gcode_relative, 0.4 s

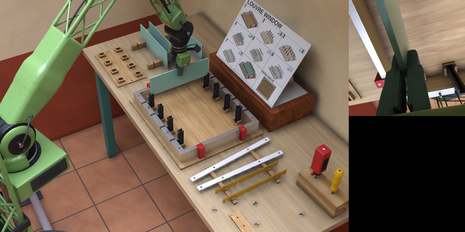R 831 -63 134, 0 -1 -100, -32 -95 1, 5. Base. Camera -417 -1197 1493, 53 50 -69, 68 -73 -1

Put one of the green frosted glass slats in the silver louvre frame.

G91 G1 X-0.1 Y0.0 Z-57.0 A0.0 B0.0 C0.0 S0.0
